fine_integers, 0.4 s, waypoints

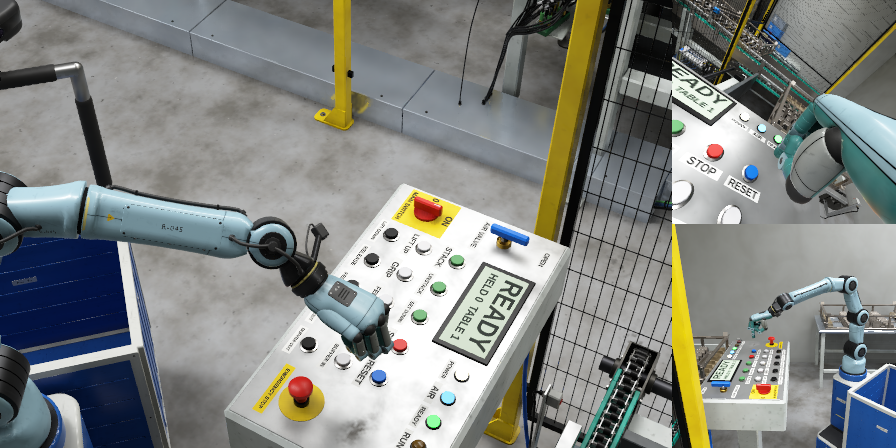R 505 678 1047, 18 19 -97, 66 71 26, 0, tips 25 53 95, 21 57 148, 7 52 89, -12 48 79, -26 46 71. Camera 1471 386 2406, -67 16 -72, 25 97 -2
50536,67842,104707,11044,28112,3694,0,2488,5256,9539,2064,5725,14830,728,5206,8853,-1189,4756,7860,-2612,4563,7136

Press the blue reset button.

50434,68538,100129,9810,28547,4245,0,2517,5244,9560,2067,5737,14875,721,5165,8839,-1201,4734,7913,-2606,4565,7126
